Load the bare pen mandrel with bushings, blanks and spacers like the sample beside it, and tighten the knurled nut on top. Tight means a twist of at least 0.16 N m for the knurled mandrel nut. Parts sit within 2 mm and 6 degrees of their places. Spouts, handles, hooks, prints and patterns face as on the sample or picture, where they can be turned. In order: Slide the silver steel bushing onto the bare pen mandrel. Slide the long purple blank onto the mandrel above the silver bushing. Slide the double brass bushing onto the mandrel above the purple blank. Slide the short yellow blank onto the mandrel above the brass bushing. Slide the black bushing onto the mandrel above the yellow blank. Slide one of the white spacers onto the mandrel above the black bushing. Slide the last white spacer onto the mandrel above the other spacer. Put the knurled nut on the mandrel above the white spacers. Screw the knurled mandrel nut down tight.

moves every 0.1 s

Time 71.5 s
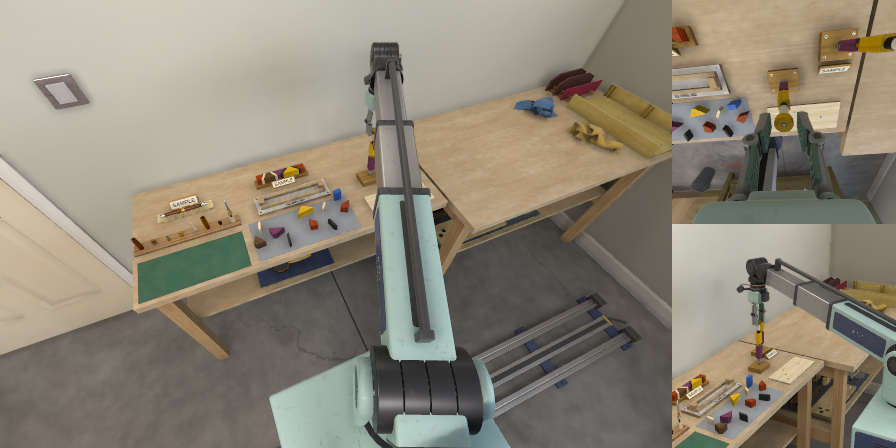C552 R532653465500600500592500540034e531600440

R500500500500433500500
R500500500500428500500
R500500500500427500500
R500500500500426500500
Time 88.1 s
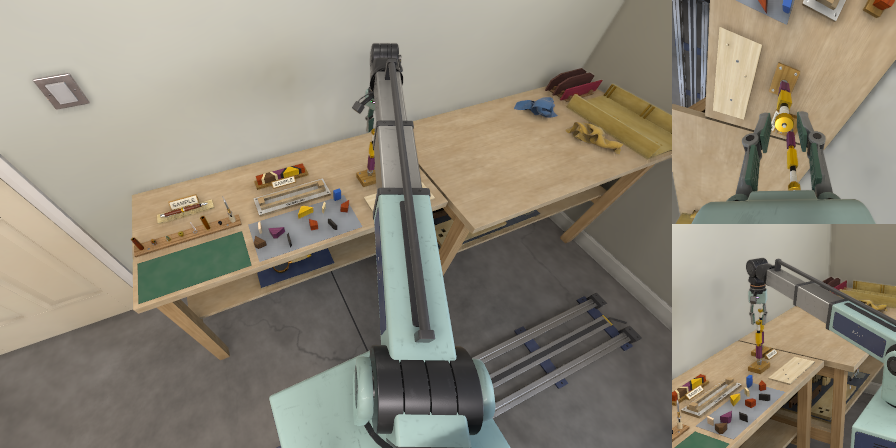C552 R532653465500600500422500563034e531600440

R500500500500426500500
R500500500500426500500
R500500500500426500500
R500500500500426500500
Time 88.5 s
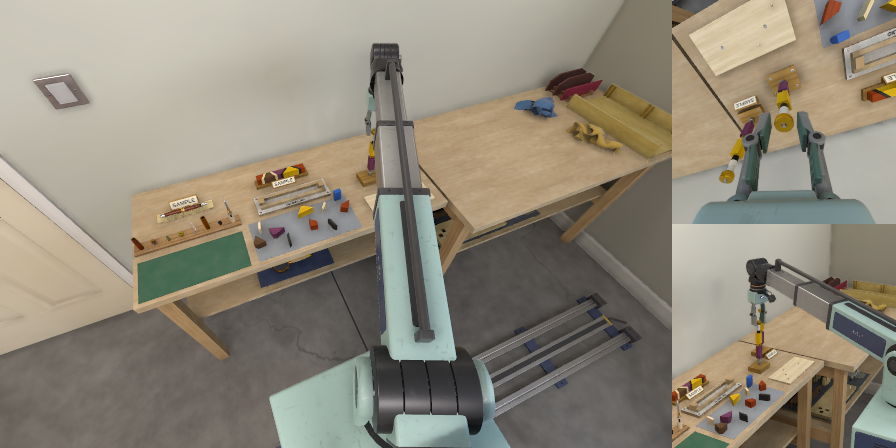C552 R532653465500600500401500484034e531600440

R500500500500426500500
R500500500500426500500
R500500500500427500500
R500500500500427500500
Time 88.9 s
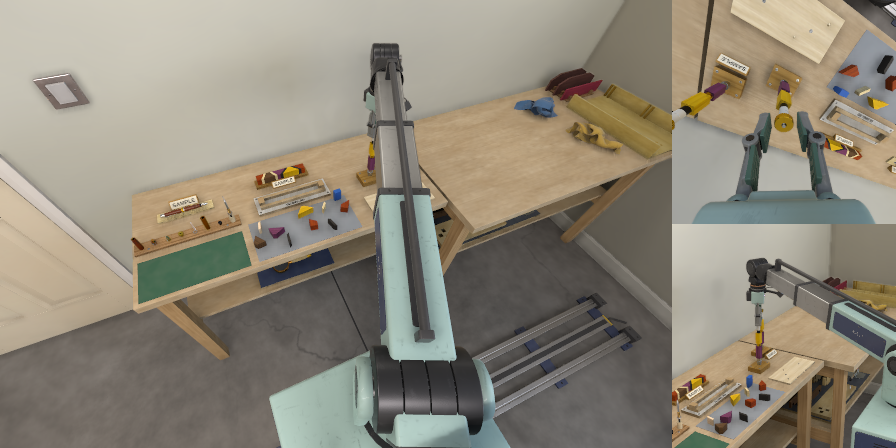C552 R532653465500600500445500416034e531600440

R500500500500426500500
R500500500501426500500
R500500500501426500500
R500500500501426500500
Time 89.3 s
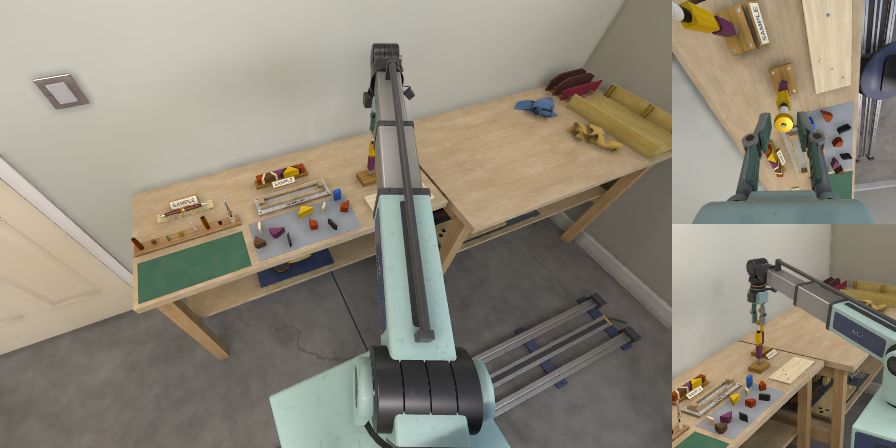C552 R532653465499600500525500403034e531600440

R500500500500426499500
R500500500500426499500
R500500500500426499500
R500500500500439500500
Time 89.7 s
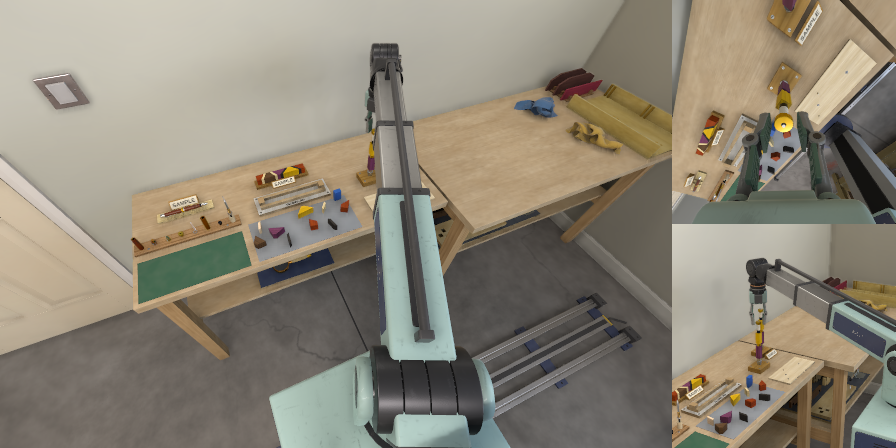C552 R532653465500600500589500453034e531600440

R500500500500461500500
hold
hold
R500500500500498500479
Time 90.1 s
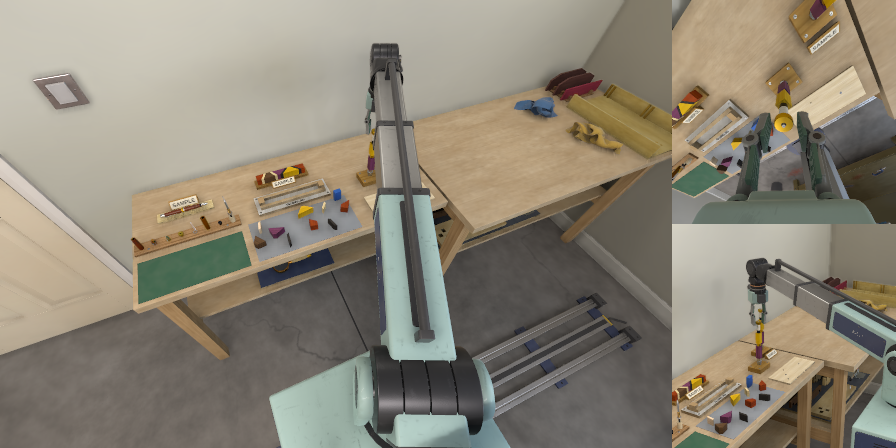C552 R532653465500600500597500476034e531600440

hold
hold
hold
hold
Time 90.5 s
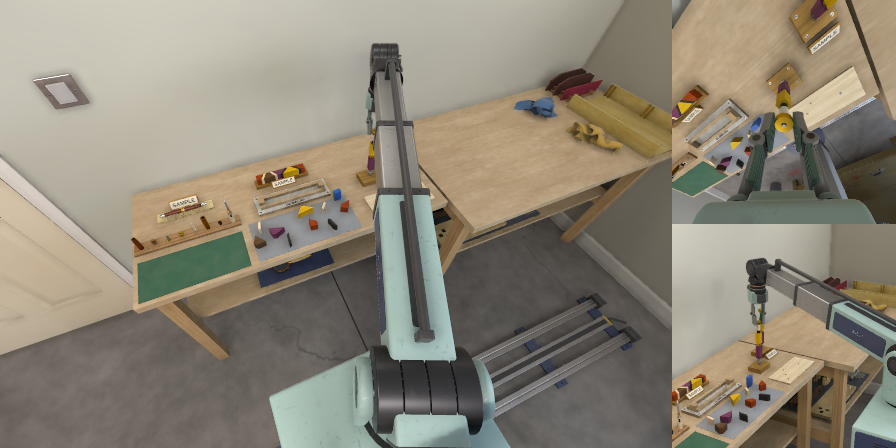C552 R532653465500600500597500477022e531600440

hold
R500500500500513500500
R500500500500535500500
R500500500500556500500
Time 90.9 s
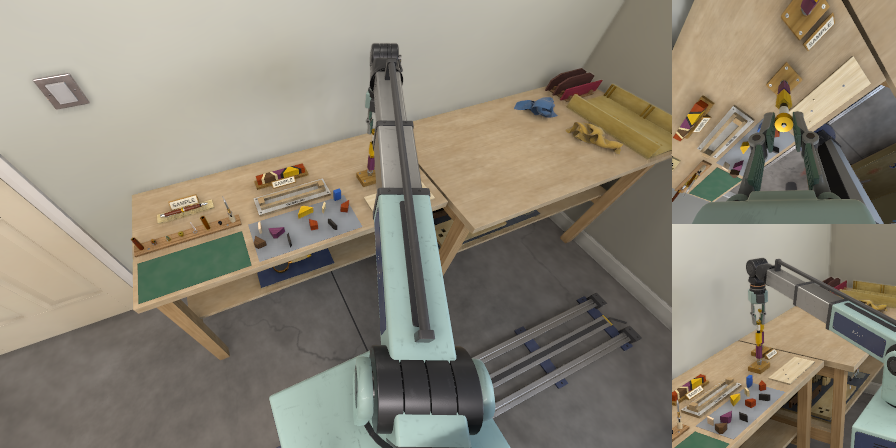C552 R532653465500600500590500457022e531600440

R500500500500567500500
R500500500500572500500
R500500500500573500500
R500500500500574500500
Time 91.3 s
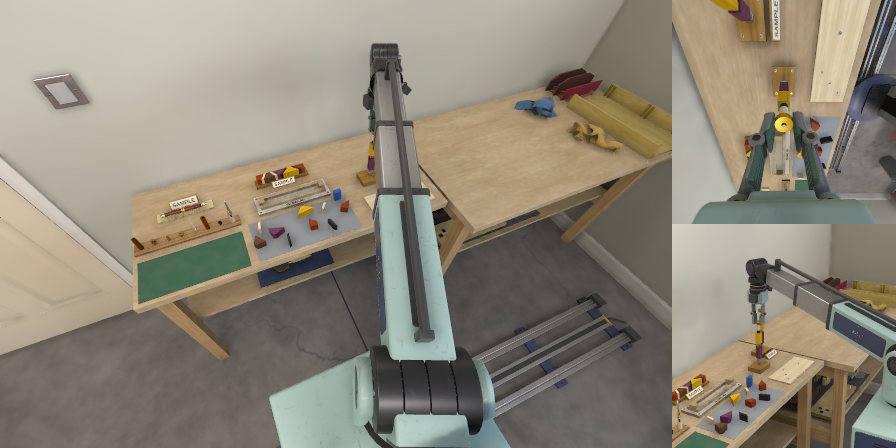C552 R532654465500600500532500405022e531600440

R500500500500574500500
R500500500500574500500
R500500500500574500500
R500500500500574500500
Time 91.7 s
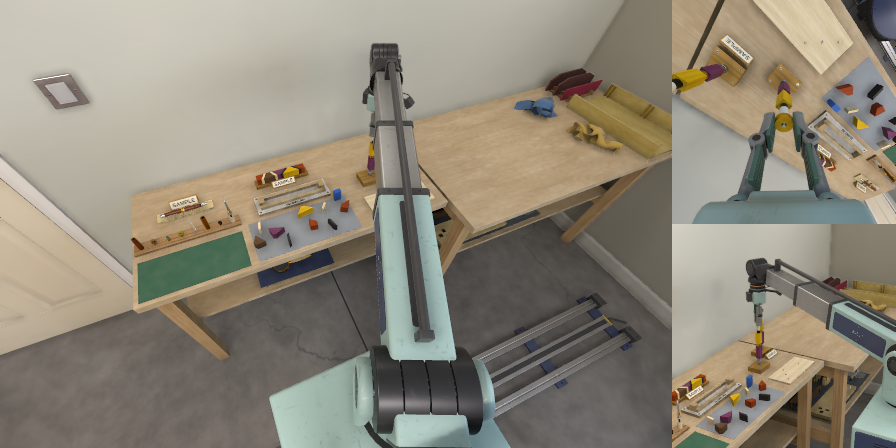C552 R532654465500600500451500413022e531600440

R500500500500574500500
R500500500501574500500
R500500500501574500500
R500500500501574500500
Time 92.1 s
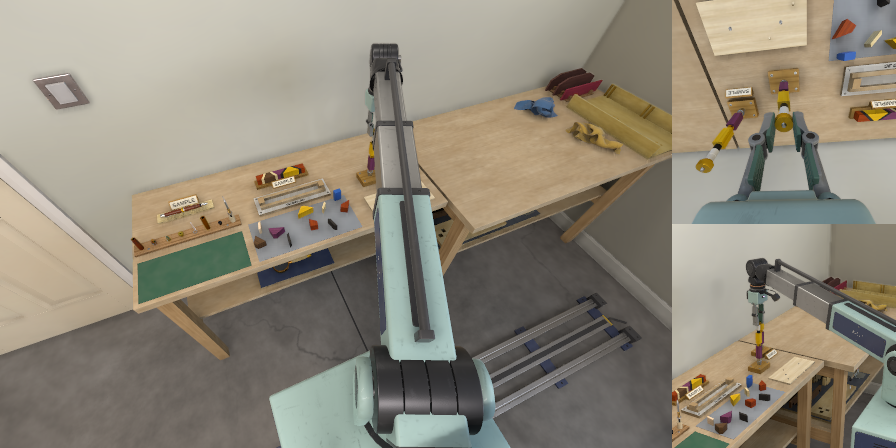C552 R532654465500600500402500478022e531600440

R500500500500574501500
R500500500500574501500
R500500500500574501500
R500500500500574500500
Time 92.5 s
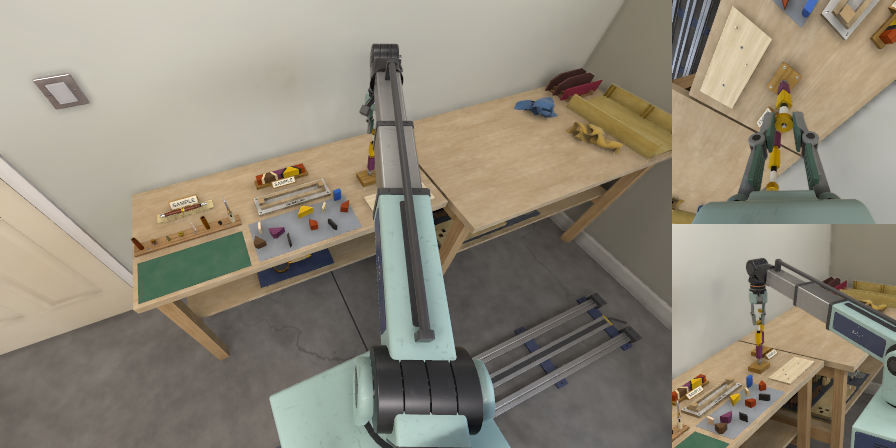C552 R532654465500600500418500558022e531600440

R500500500500574500500
R500500500500574500500
R500499500500574500500
R500500500500574500500
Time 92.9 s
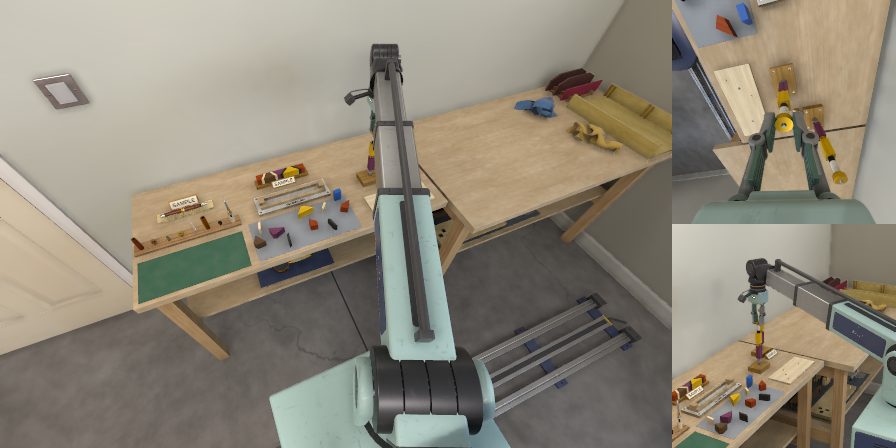C552 R532654465500600500488500599022e531600440

R500500500500574500500
R500500500500574500500
R500500500500574500500
R500500500500574500500
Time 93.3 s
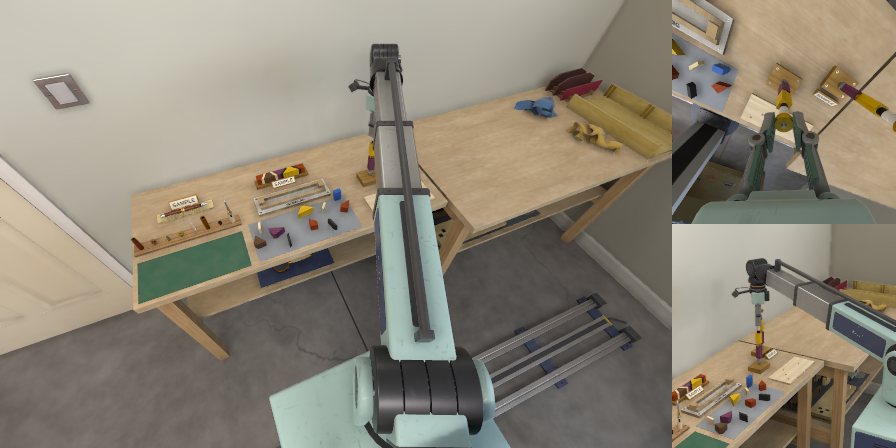C552 R532654465500600500565500576022e531600440

R500500500500574500500
R500500500501561500500
R500499500501539500500
hold
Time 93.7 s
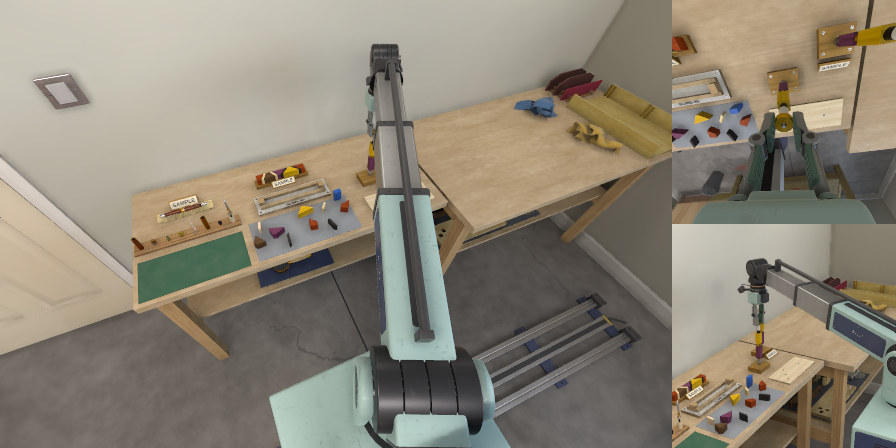C552 R532654465500600500597500523022e531600440

R500499500500507500500
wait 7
R500498500
hold
hold
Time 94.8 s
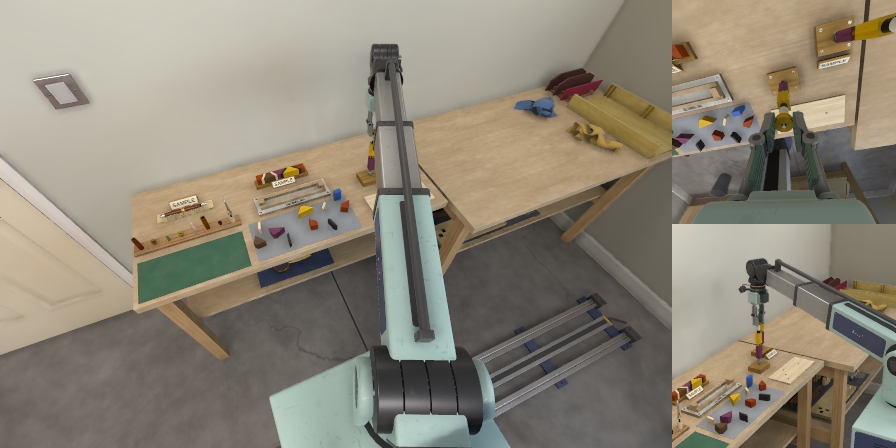C552 R532654465500600500598500519022e531600440

R500498500500500500512
hold
hold
R500500500
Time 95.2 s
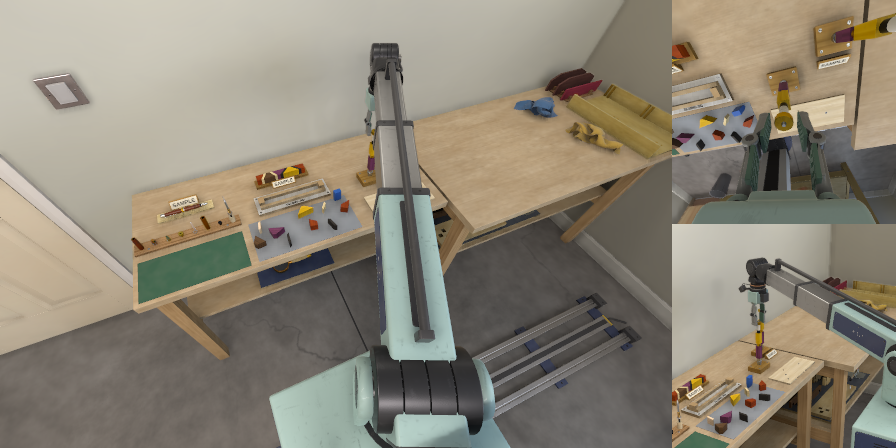C552 R532653465500600500598500519034e531600440

R500501500500487500500
R500501500500465500500
R500500500500444500500
R500500500500433500500
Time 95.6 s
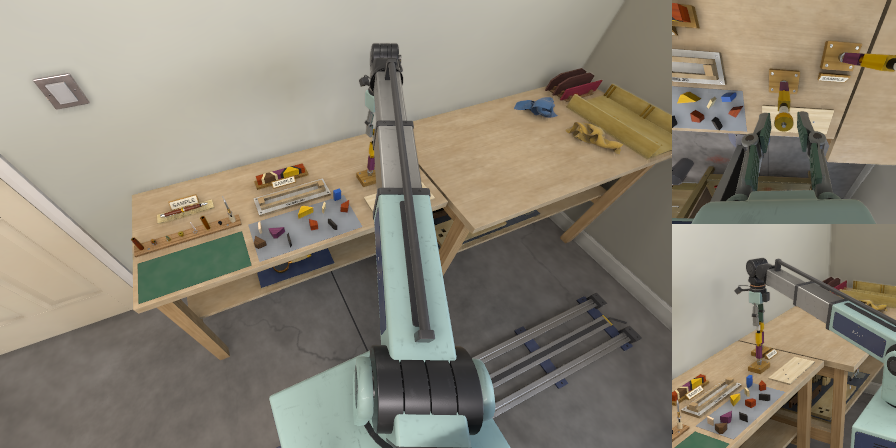C552 R532653465500600500583500556034e531600440

R500500500500428500500
R500500500500427500500
R500500500500426500500
R500500500500426500500
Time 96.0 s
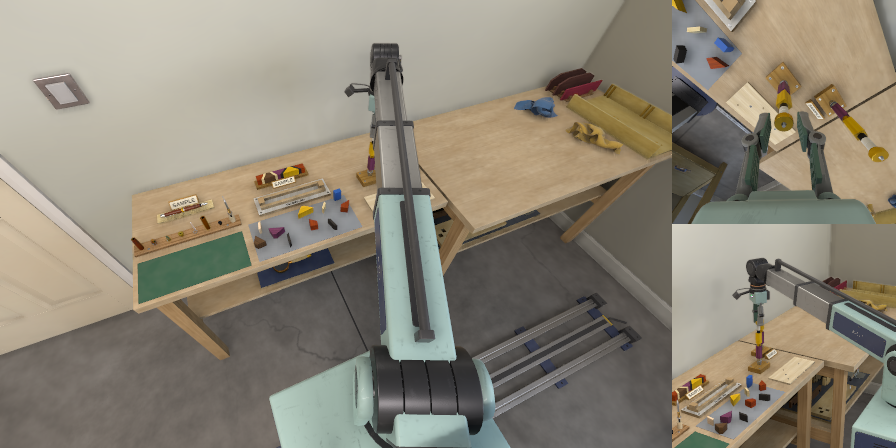C552 R532653465500600500515500599034e531600440

R500500500500426500500
R500500500500426500500
R500500500500426500500
R500500500500426500500
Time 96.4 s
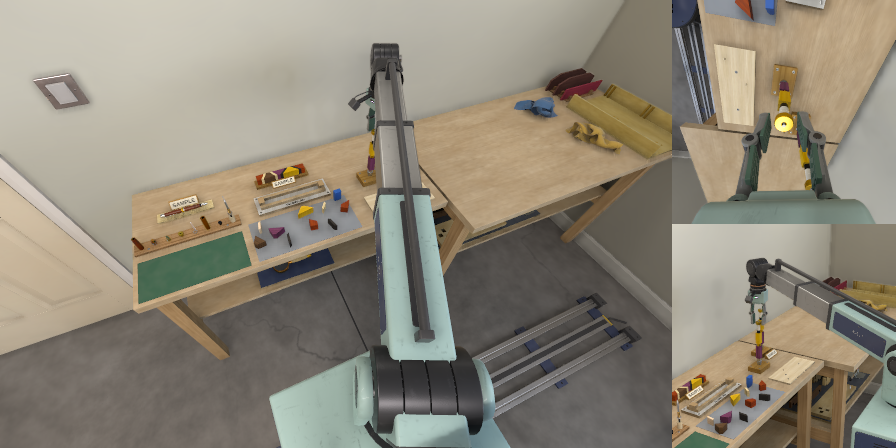C552 R532653465500600500437500577034e531600440

R500500500500426500500
R500500500500426499500
R500500500500426499500
R500500500500426500500
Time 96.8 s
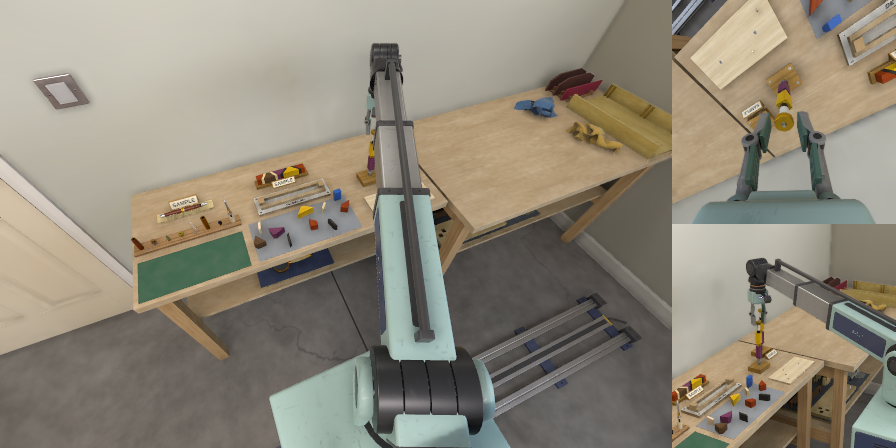C552 R532653465500600500400500505034e531600440

R500500500500426500500
R500500500500426500500
R500500500500426500500
R500500500500426500500
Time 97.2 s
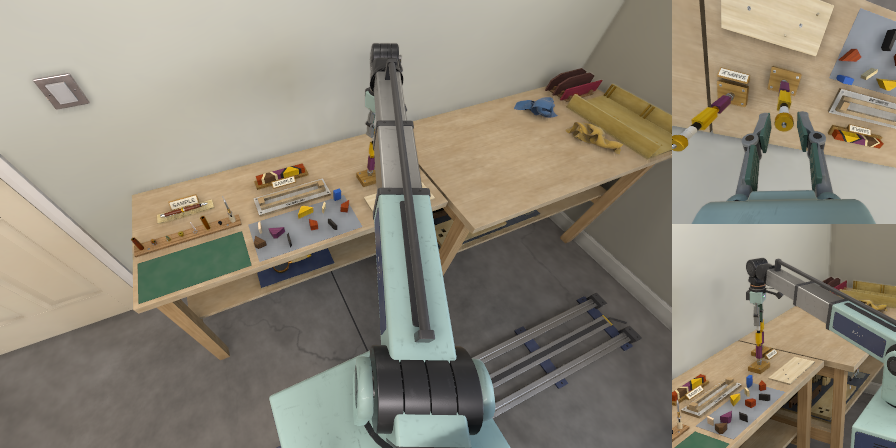C552 R532653465500600500429500429034e531600440

R500500500500426500500
R500500500500427500500
R500500500500427500500
R500500500500426500500
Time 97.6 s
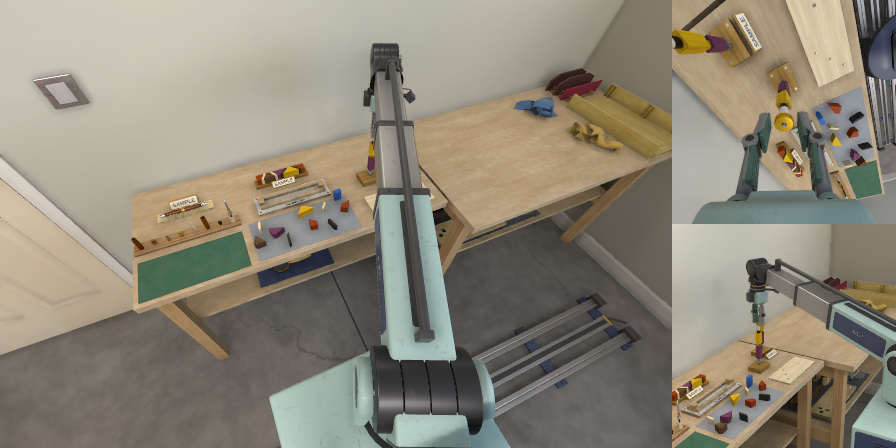C552 R532653465500600500504500400034e531600440

R500500500500426500500
R500500500500426500500
R500500500501426500500
R500500500501426500500
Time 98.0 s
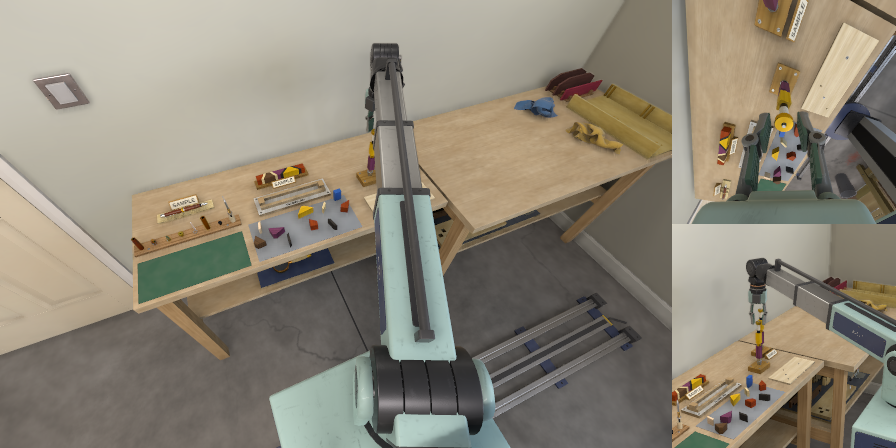C552 R532654465500600500577500436034e531600440

R500500500500438500500
R500500500500461500500
hold
R500500500500494500500
